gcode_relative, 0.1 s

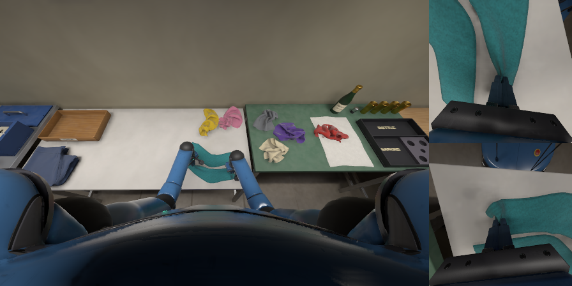R 409 -116 39, 0 0 -100, -25 97 0, 4. L 460 150 39, 0 0 -100, -75 67 0, 4. Base. Head 0 60. Camera 97 0 950, 50 0 -87, 0 -100 0

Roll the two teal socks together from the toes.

T1 G91 G1 X3.4 Y0.1 Z4.2 A0.0 B0.0 C0.0 S1.6
T2 G91 G1 X3.6 Y-1.2 Z4.6 A1.0 B-1.0 C0.0 S6.1
